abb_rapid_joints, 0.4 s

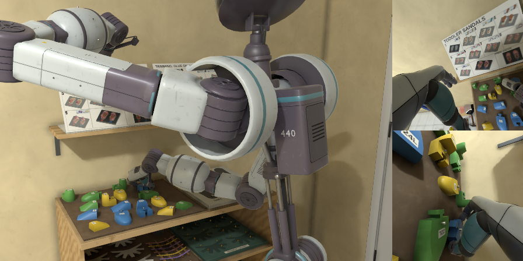R joints 33 15 -20 85 -13 -61 -13, 810 -277 27, 26 -62 -74, 93 38 0, 32, tips 21 21 153, 22 93 154, 9 53 89. L joints 118 41 -89 113 73 -86 73, 649 67 520, 0 0 -100, -100 0 0, 119, tips 22 14 152, 30 -130 154, 6 -130 154. Torso joints 558. Camera -485 877 688, 63 -75 -22, -77 -64 0
T_ROB_R: MoveAbsJ [33.4,15.2,-20.3,85.1,-12.6,-60.9,-12.9], vmax, fine, tool0;
T_ROB_R: g_MoveTo 32.0;
T_ROB_R: Set_thumb [21.4,20.6,153.2];
T_ROB_R: Set_index [21.6,92.6,154.3];
T_ROB_R: Set_middle [8.8,53.4,89.5];
T_ROB_L: MoveAbsJ [118.3,40.9,-88.6,113.1,73.4,-85.8,72.7], vmax, fine, tool0;
T_ROB_L: g_MoveTo 119.0;
T_ROB_L: Set_thumb [21.5,13.6,151.9];
T_ROB_L: Set_index [29.9,-129.6,153.6];
T_ROB_L: Set_middle [5.8,-130.2,154.5];
Set_torso [558.3];

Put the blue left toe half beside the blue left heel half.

T_ROB_R: MoveAbsJ [34.2,17.2,-19.7,90.1,-8.3,-64.8,-16.6], vmax, fine, tool0;
T_ROB_R: g_MoveTo 17.0;
T_ROB_R: Set_thumb [23.5,46.2,148.1];
T_ROB_R: Set_index [25.6,68.1,149.3];
T_ROB_R: Set_middle [8.8,53.8,83.1];
